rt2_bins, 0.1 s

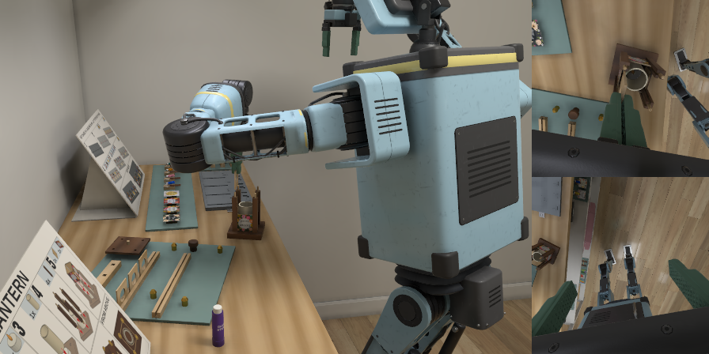R 417 -113 491, 0 0 -100, 0 -100 0, 110. L 404 278 189, 1 0 -100, -68 -73 -1, 1. Base. Camera -634 963 578, 76 -57 -31, -60 -80 1

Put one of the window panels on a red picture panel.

0 128 128 128 128 128 128 0 127 129 125 127 128 128 254 128 128 128
